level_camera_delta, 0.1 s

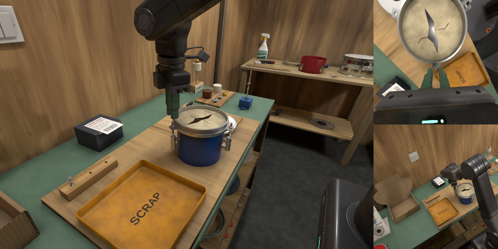R -34 241 492, 0 100 0, 48 0 -88, 15. Base. Camera 1230, 1 49 87, 100 -2 0

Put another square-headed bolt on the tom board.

R499514499
